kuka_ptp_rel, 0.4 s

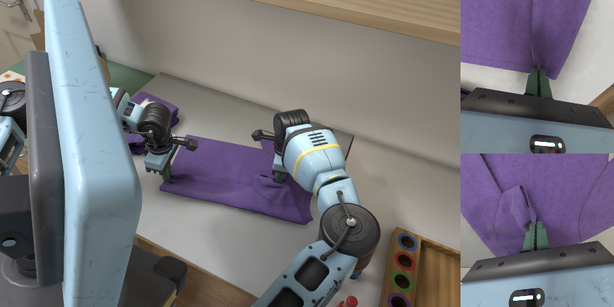R joints 127 30 -99 69 98 -87 -59, 630 -224 22, -1 0 -100, 99 13 -1, 2. L joints 133 24 -103 98 -79 81 -11, 506 80 25, 0 -1 -100, -99 -12 0, 3. Torso joints 368. Base. Camera 55 -296 743, 62 25 -74, 39 -92 2

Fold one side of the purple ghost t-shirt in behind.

R: PTP_REL {A1 -0.16, A2 -0.29, A3 0.03, A4 -0.51, A5 -0.04, A6 0.05, A7 -0.21}
R: GRIP(0.0)
L: PTP_REL {A1 -0.17, A2 -0.07, A3 -0.05, A4 -0.43, A5 -0.06, A6 -0.03, A7 -0.34}
L: GRIP(5.4)
